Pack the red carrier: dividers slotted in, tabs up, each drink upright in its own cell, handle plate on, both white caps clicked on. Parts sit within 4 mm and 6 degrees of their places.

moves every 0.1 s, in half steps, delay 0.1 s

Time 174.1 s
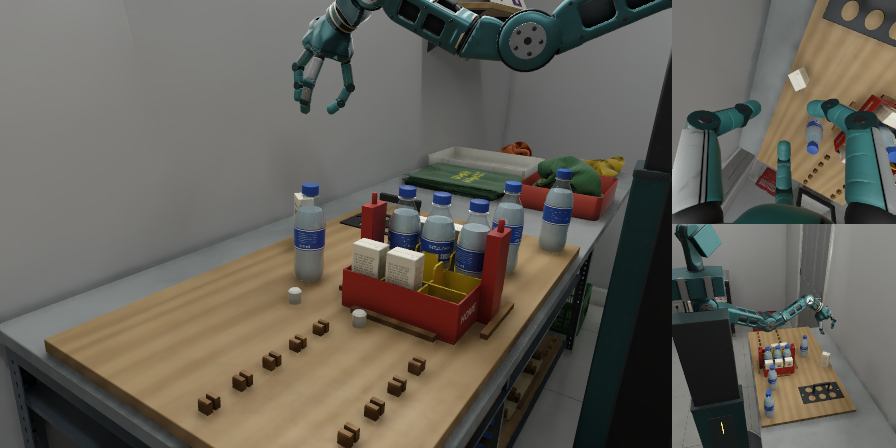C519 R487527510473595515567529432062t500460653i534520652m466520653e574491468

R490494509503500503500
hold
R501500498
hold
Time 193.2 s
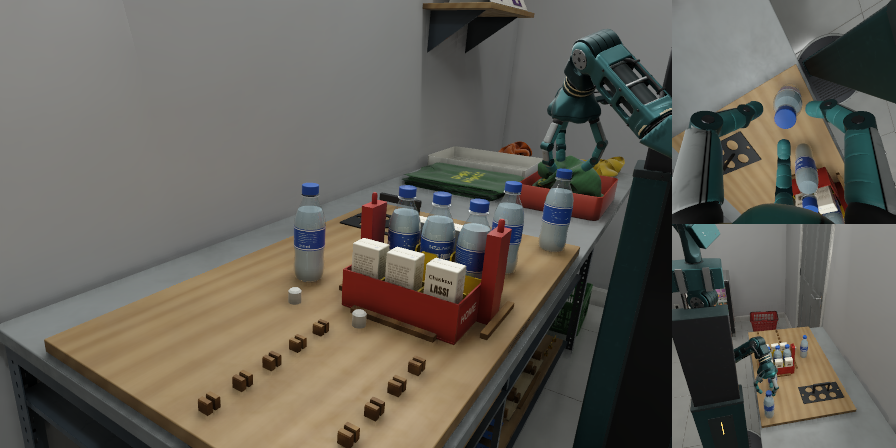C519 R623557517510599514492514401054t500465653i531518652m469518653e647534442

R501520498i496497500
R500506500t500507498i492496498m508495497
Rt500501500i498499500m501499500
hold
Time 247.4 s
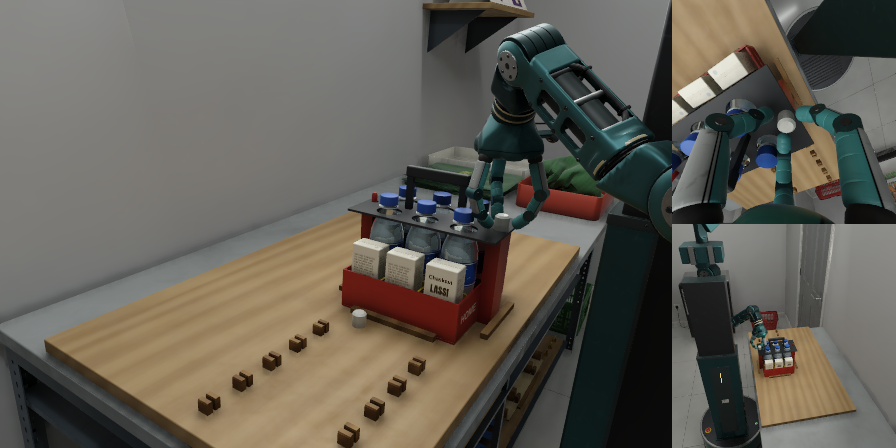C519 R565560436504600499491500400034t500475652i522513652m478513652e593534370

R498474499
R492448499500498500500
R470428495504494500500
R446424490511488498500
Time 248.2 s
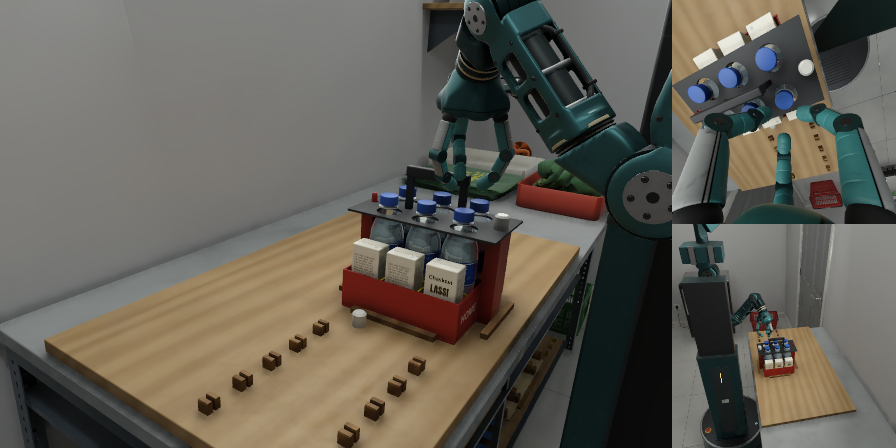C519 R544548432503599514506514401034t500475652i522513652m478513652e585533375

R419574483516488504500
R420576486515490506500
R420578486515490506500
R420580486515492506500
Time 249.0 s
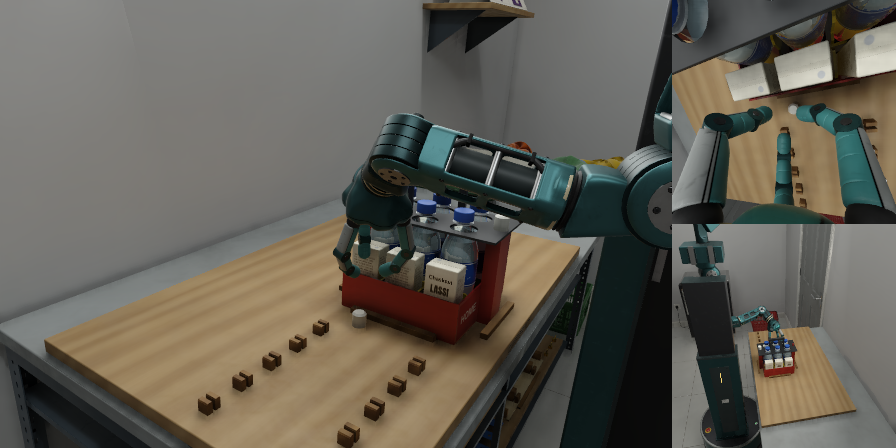C519 R513581427495594533517534407034t500475652i522513652m478513652e582533372

R494532500
R500514500
R502504501499500502500
hold
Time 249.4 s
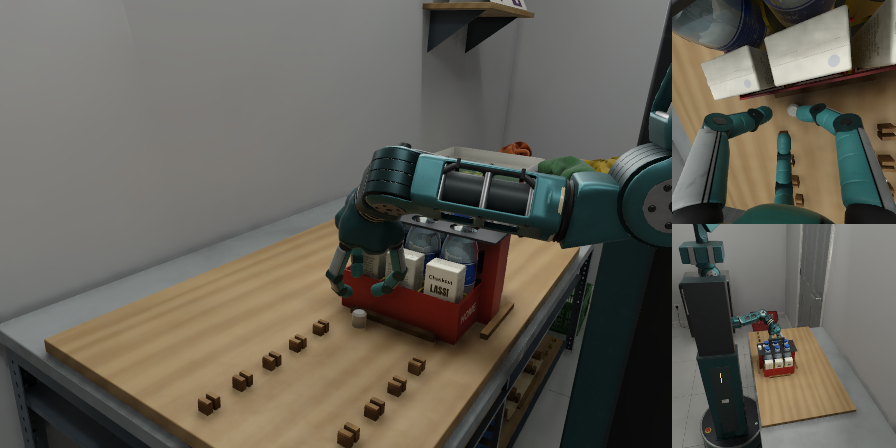C519 R513585427494594534517534407034t500475652i522513652m478513652e582533372

hold
R501534498
R501564498
R500564500
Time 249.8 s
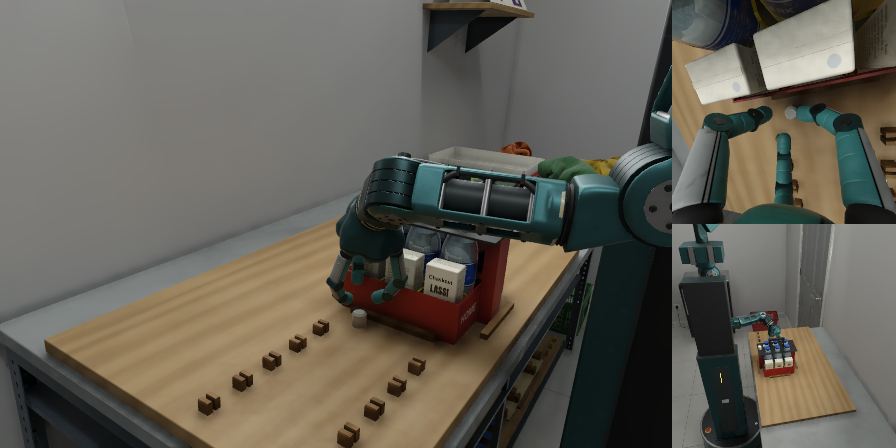C519 R513592427494594533516534407034t500475652i522513652m478513652e581533372

R500548500
R500526500
hold
hold
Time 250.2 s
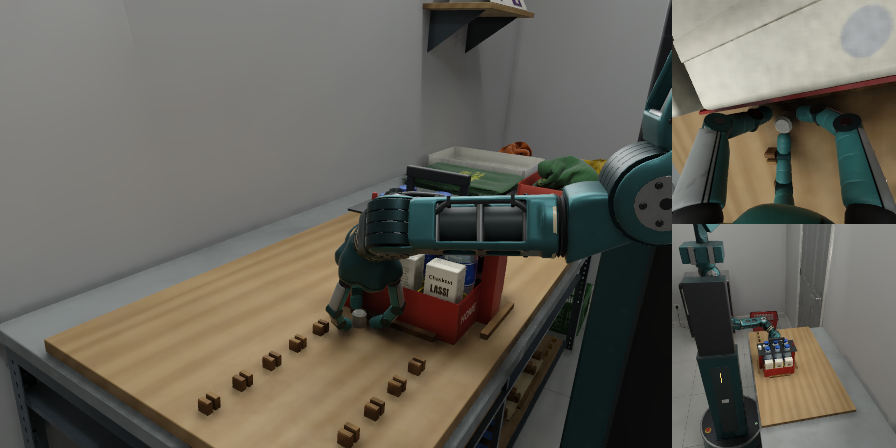C519 R513599427494594533516534407034t500475652i522513652m478513652e580533372

hold
Rt500504500i496498500m503498500
hold
Rt500504500i496498500
Rt500504500i496498500m503498500
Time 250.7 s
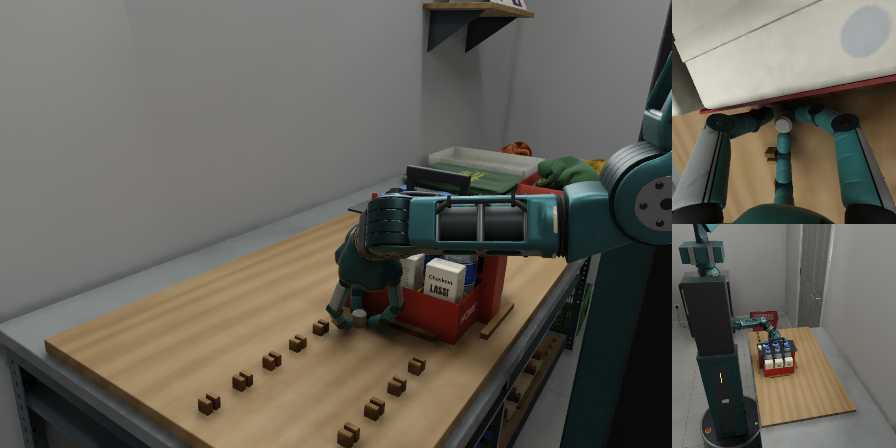C519 R513599427494594533516534407028t500479652i519511652m480511652e580533372

Rt500504500i496498500m503498500
Rt500504500i496498500m503498500
Rt500504500i496497500m503498500
Rt500501500i499499500m501500500
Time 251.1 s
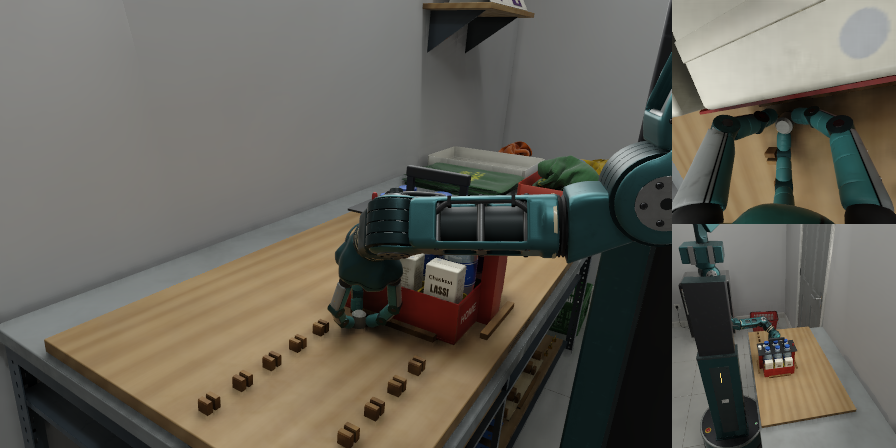C519 R513599427494594533516534407021t500482652i516509653m483510652e580533372

Rt500512494i484491491m515491492
Rt500524486i470483478m529483479
Rt500531479i463478466m537479468
Rt500528480i464479468
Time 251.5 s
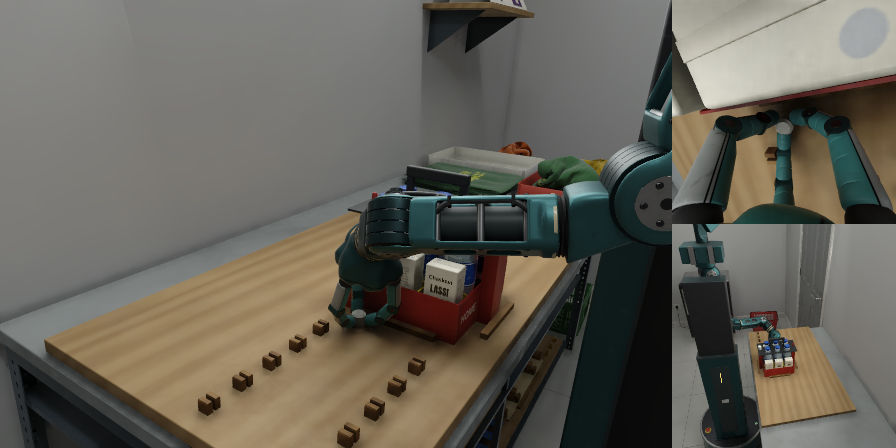C519 R513599427494594533516534407015t500486651i513508651m484509651e580533372

R500492500t500527481i465480469
R500474500
R501450503t500526483
R500428504
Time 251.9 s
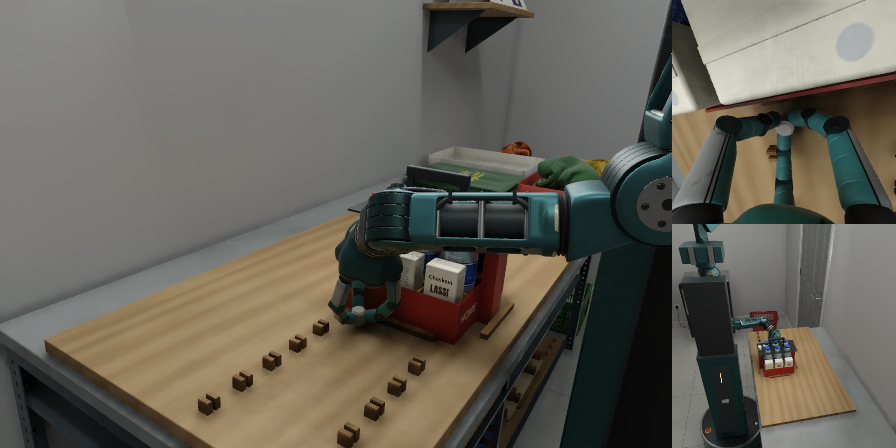C519 R513595427494594533516534407014t500487650i513507651m484509651e581533372

R503412510498504499500
R504404519498508499500
R505404532496514500500
R506412550492520499500i465481470m537479468
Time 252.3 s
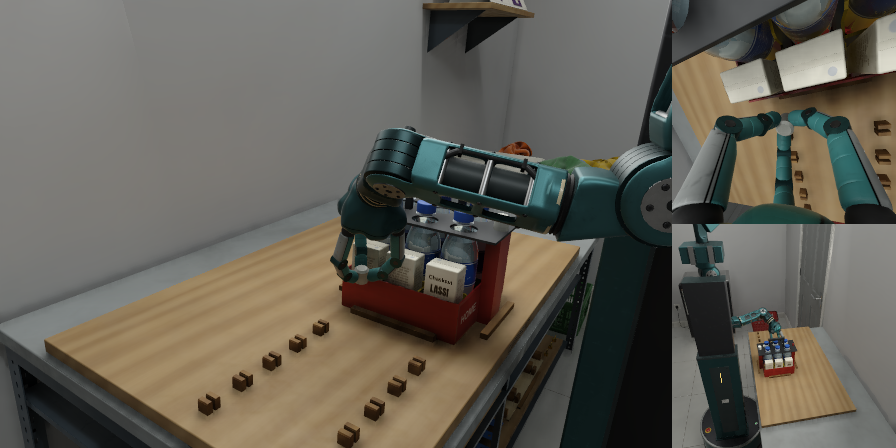C519 R513576430495594533513533406014t500487650i513507651m484509651e580533373

R508418561490524498500
R510422568490526498500i465481470
R510428573489528500500i465481469
R511438577489530500500i465481469
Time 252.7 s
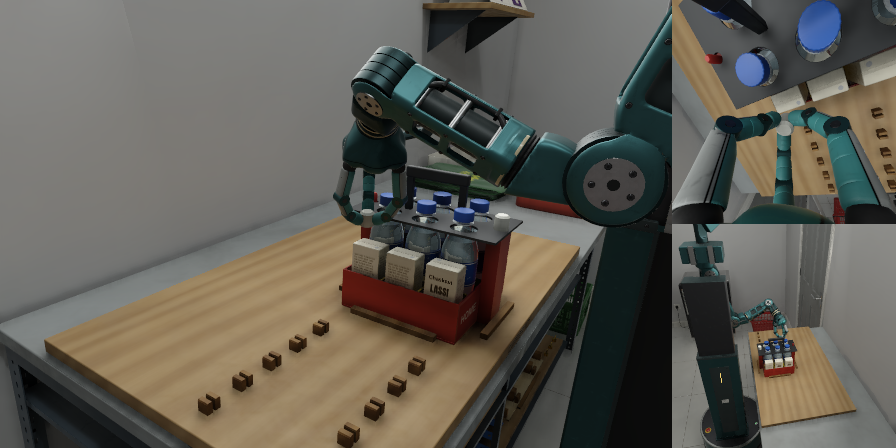C519 R515558443500597526495526403014t500487650i513507651m484509651e568528383

R513458582489530500500i465482469
R513482587489530502500i465482470
R513502578490528503500i465482470m537479467
R510516557493520502500i465482470
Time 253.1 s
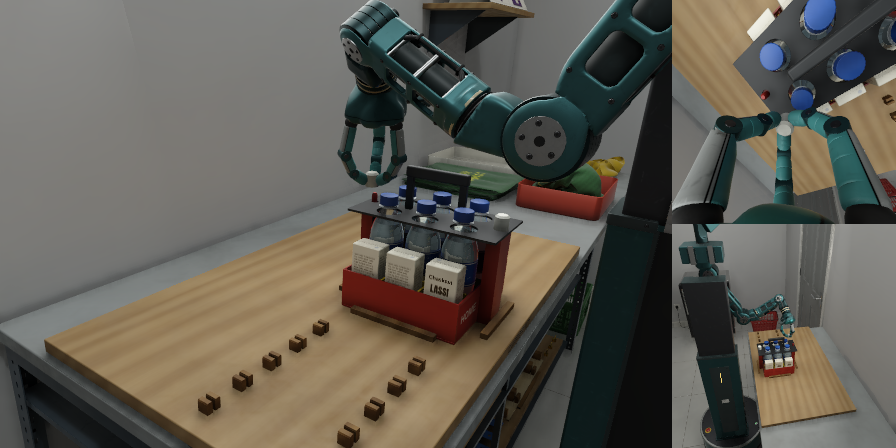C519 R518551461504599516473517405014t500487650i513507651m484509651e559520398

R506516534496512500500i465482470
R503508514t500525484i465482470
Ri464482470m538479467
Ri464482470m538479467
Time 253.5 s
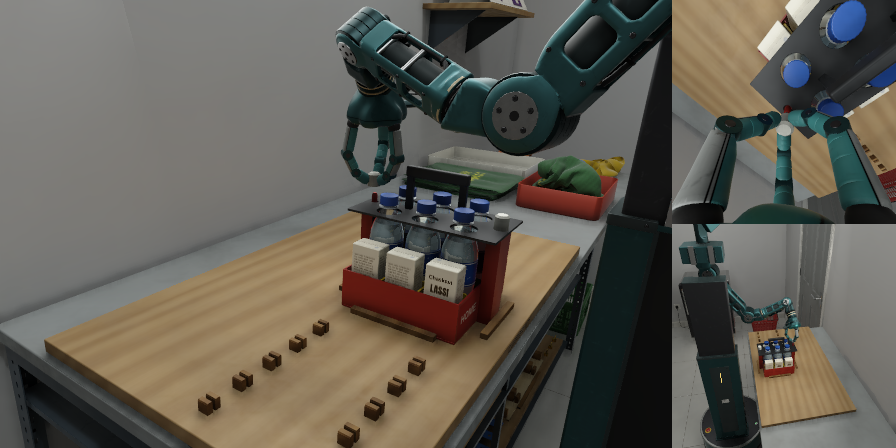C519 R519554467505599512466513407014t500487650i513507651m484509651e558518401

Ri464483470m538479467
Ri464483470m538479467
Ri464483470m538479467
R502504501503500503500t499525484i464483470m538479467
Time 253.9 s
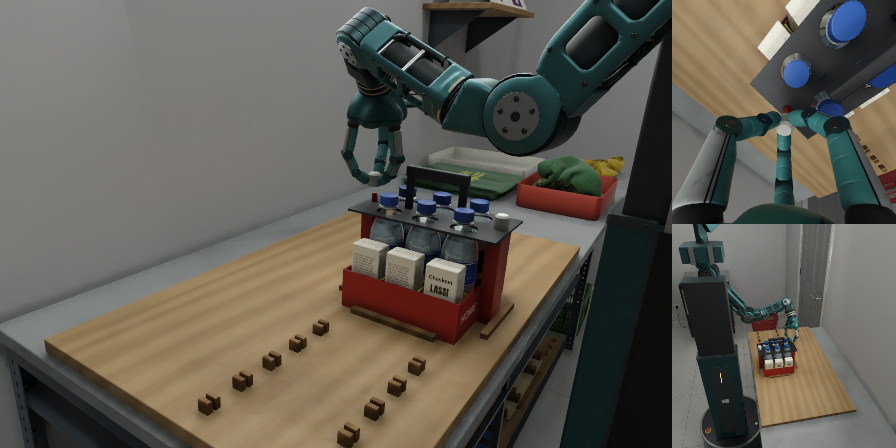C519 R519554467505599513466514407014t500487650i513507651m484509651e558518401

R506512500507500505500t499525484i464483470m538479467
R506518500507500503500t499525484i464483470m538479467
R504516500t499525484i464483470m538479467
R500512500t499525484i464483470m538479466
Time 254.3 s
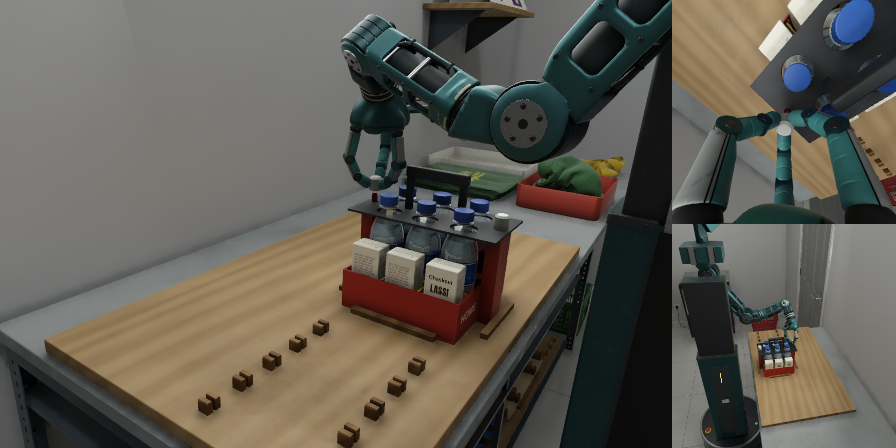C519 R520556467503599517466517408014t500487650i513507651m484509651e560520399

R500512500t499525484i464483470m538479466
R500512500t499525484i464484470m538479466
R500512500t499525484i464484470m538479466
R500508500t499525484i464484470m538479466
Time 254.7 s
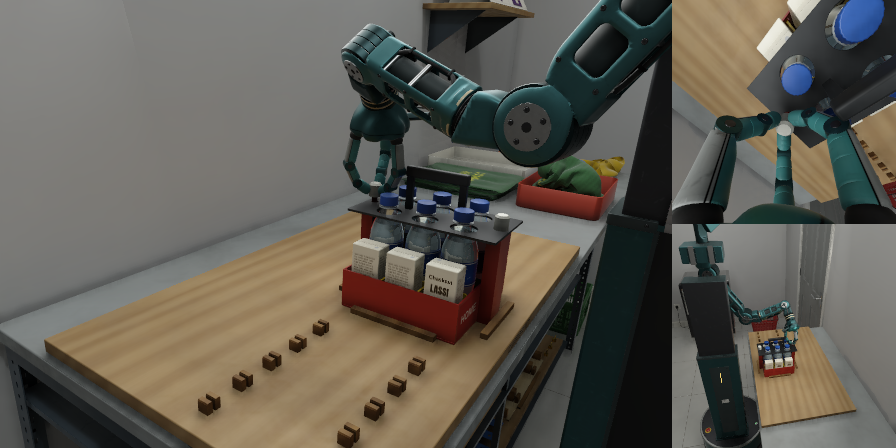C519 R520559467503599517466517408014t500487650i513507651m484509651e560521399

Rt499525484i464484470m538479466
Rt499525484i464484470
Rt499525484i464484470
Rt499525484i464484470m538479465
R502504501t499524484i464484470m538479465
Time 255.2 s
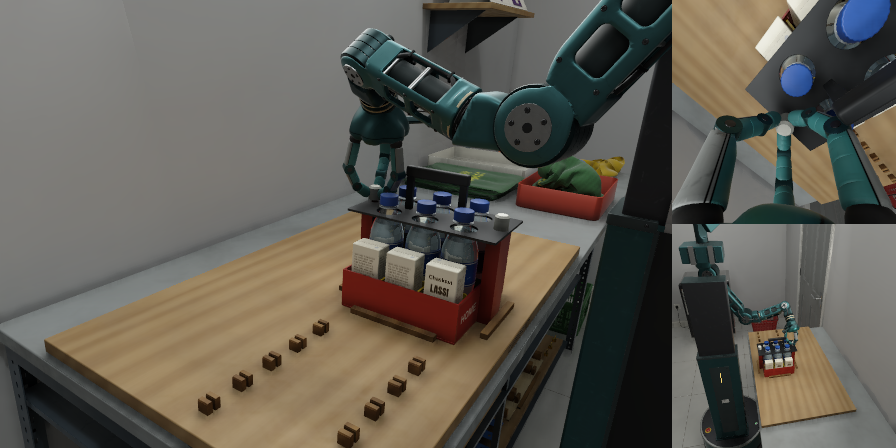C519 R520560467503599517466517408014t500487650i513507651m484509651e560521399

R503510499t499524485i464484471m538479466
R501514498t499524485i464484471m538480467
R500516500t499524485i464484471m538480467
R500518500t499524485i464484471m538480467
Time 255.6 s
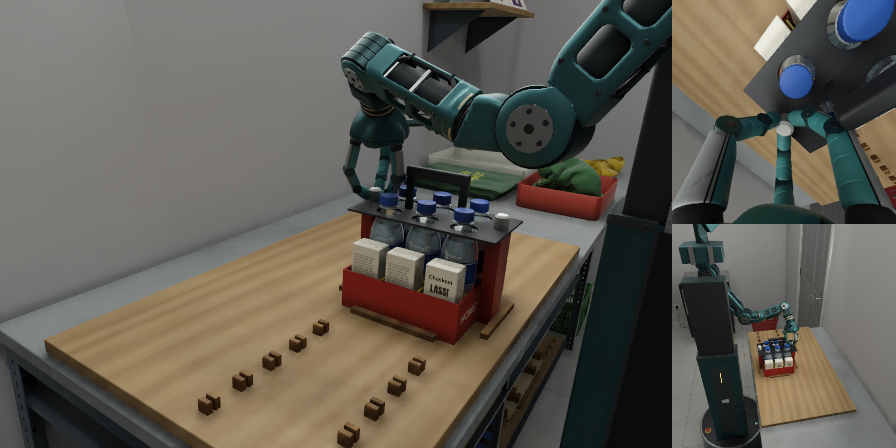C519 R520561467502598517466517408013t500487650i513507650m485509651e561521398

R501518503t499524485i464485471m537480467
R501520503t499524485i464485472m537480468
Rt499524485i464485472m537480468
Rt500527482i466480471m535480472
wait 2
R501508503
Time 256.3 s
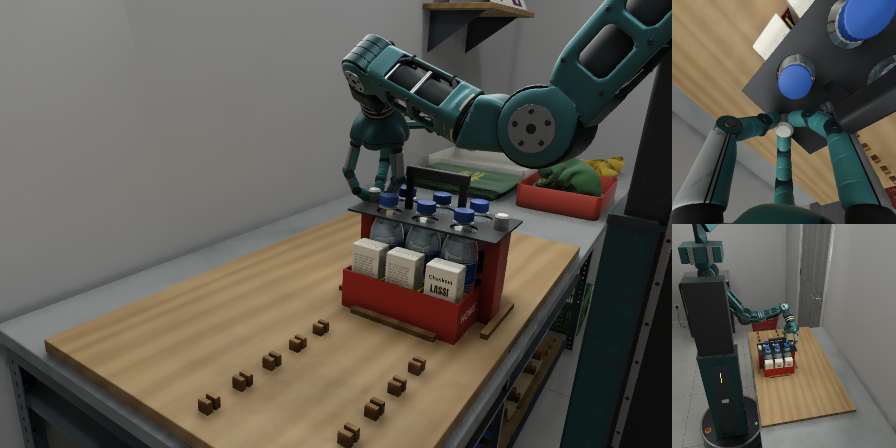C519 R520561467502598517466517408013t500487650i512507650m485509650e561521398

R501500503
R501494503
R502492501
R502490501
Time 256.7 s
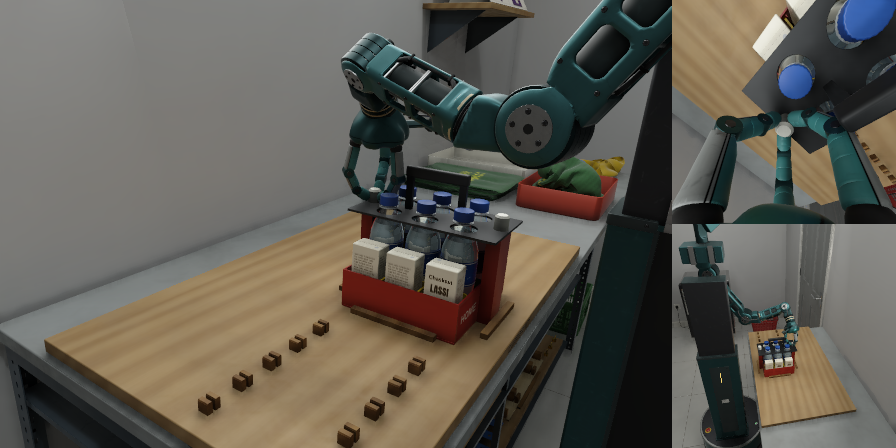C519 R520561467503599516466516407013t500487650i512507650m484509651e561521398

Rm536479470
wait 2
Rt500514492i481489488m521488488
Rt500501500i499500500m501500500
Rt500499500i501500500m499500500
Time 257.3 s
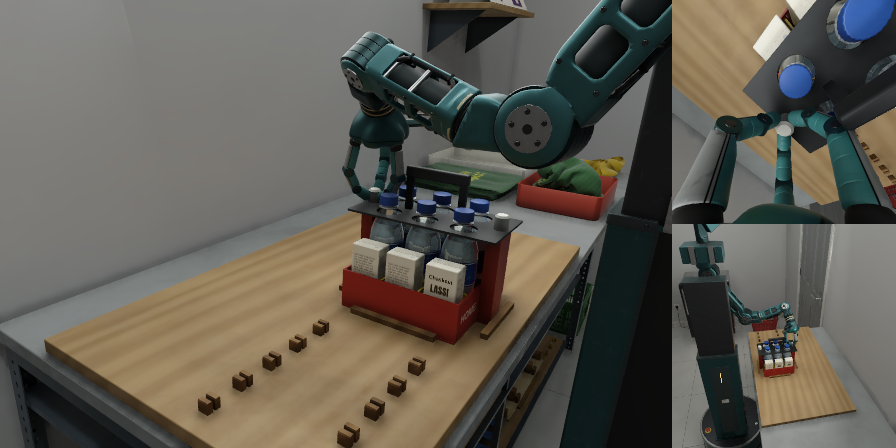C519 R520561467503599517466516408015t500486651i513508651m483510652e561521398

Rt500499499m499500499
R500498500t500498499i500500499m500500499
Rt500497500i501500499m499500499
Rt500493501i505503500m496502500
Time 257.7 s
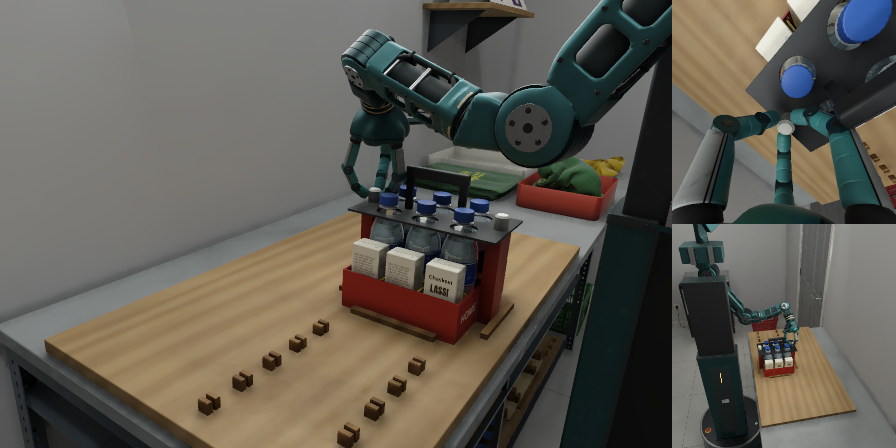C519 R520560468503599517466517408021t500484650i516509652m481511652e561521399

Rt500493501i507504500m495503500
Rt500494502m496502501
Rt500496501i503502501m499500501
R501488498
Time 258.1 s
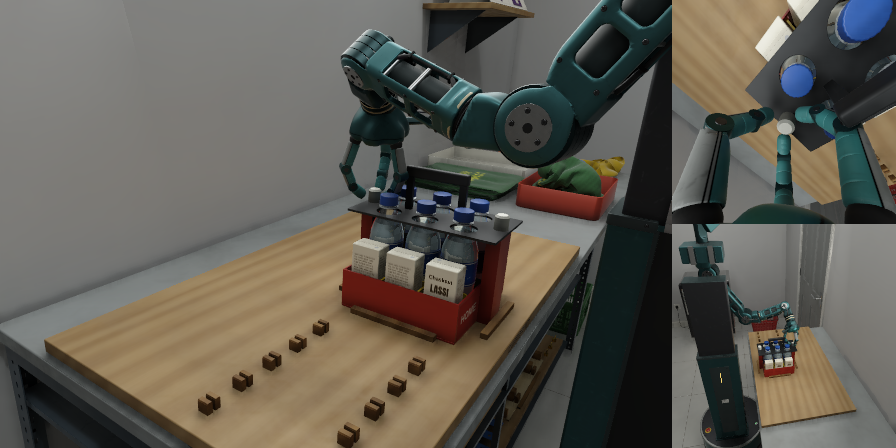C519 R520560468503599517466517408034t500476652i522513652m477513652e561521399

R501462498
R500434496
R497414486500498500500
R492420460500492500500
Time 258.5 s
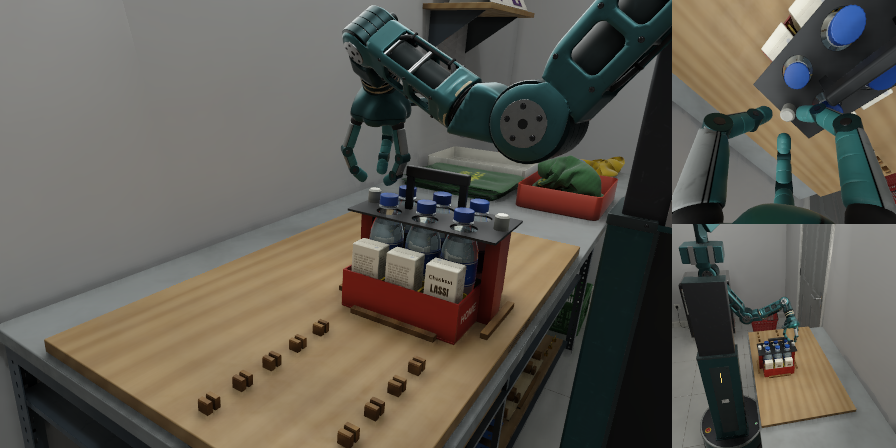C519 R520547466502598517466517407034t500475652i522513652m477513653e558519400

R484448425502484501500
R478472401502480501500
R476482392500478500500
R476484392501476498500
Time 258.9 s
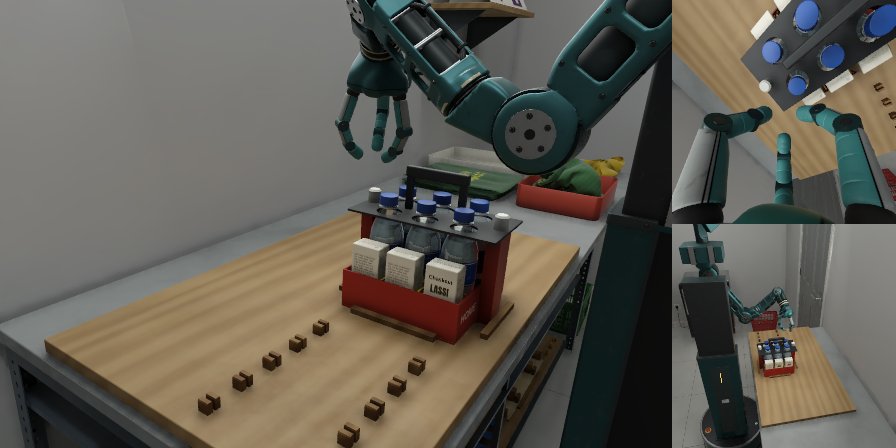C519 R516538447499598519479518404034t500475652i522513652m478513653e558523391

R475486394503474499500
R476486396502472501500
R477486394500470500500
R475484394500470500500
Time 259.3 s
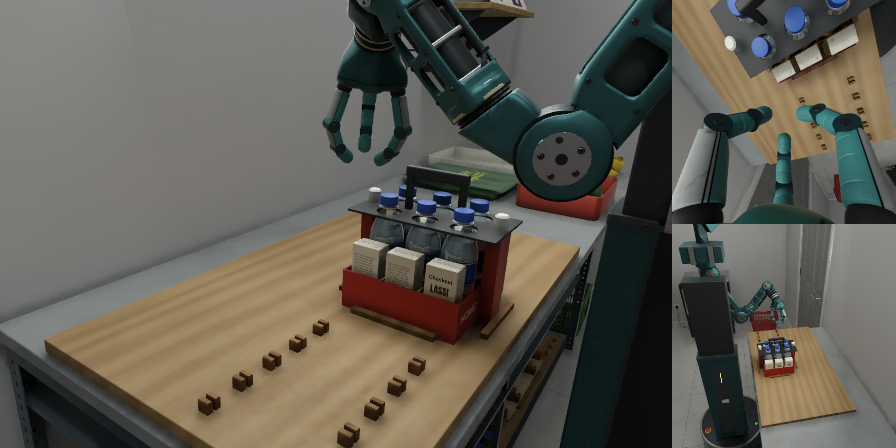C519 R510535424495598520499520402034t500475652i522513652m478513653e560526380

R475484394500468500500
R475486394499468502500
R477486394501468503500
R478486401502468501500
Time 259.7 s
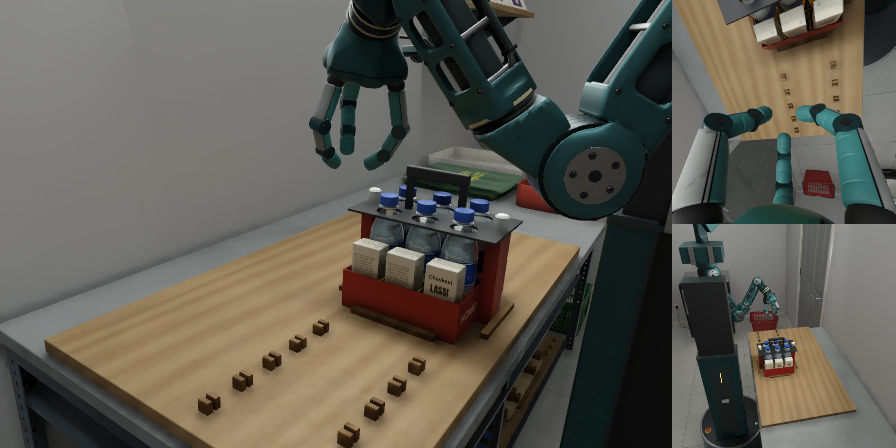C519 R505532401489597520522522405034t500475652i522513652m478513653e561527370

R481488415500472500500
R485490434499478502500
R490492455499486502500
R493496474498492499500
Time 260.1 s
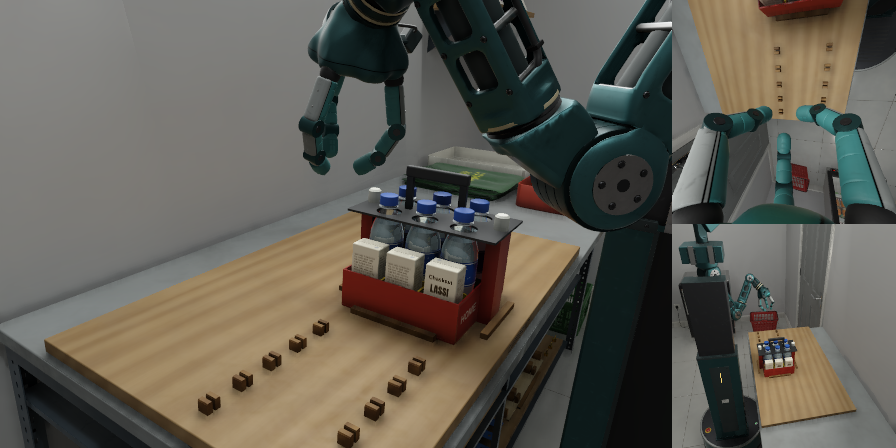C519 R502529386485597519538523410034t500475652i522513652m478513653e560527364

R495498490498496499500
hold
hold
hold
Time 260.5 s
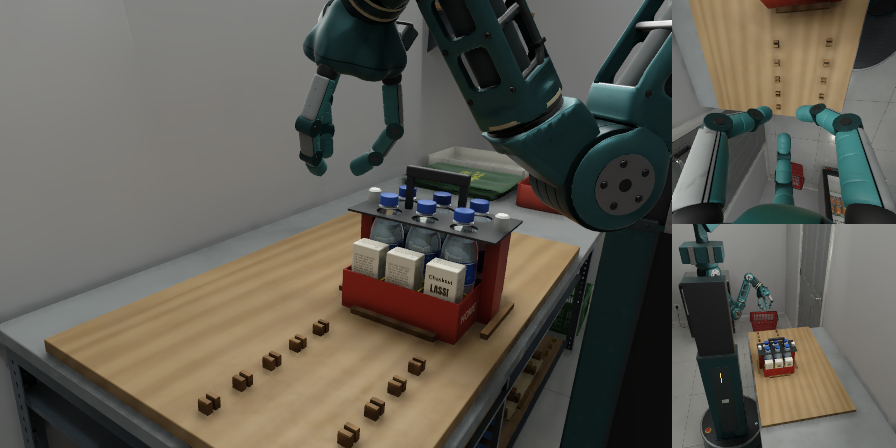C519 R501529385485597518539522411034t500475652i522513652m478513653e560527364

hold
hold
hold
hold
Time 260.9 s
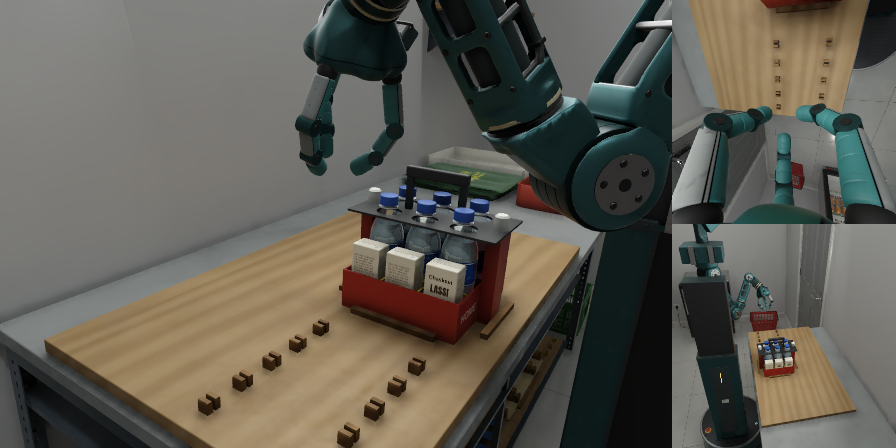C519 R501529385485597518539522411034t500475652i522513652m478513653e560527364

hold
hold
hold
hold
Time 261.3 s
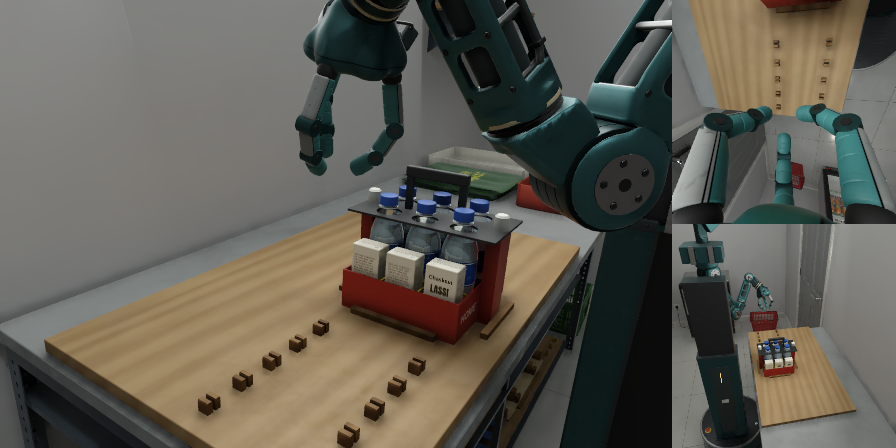C519 R501529385485597518539522411034t500475652i522513652m478513653e560527364

done
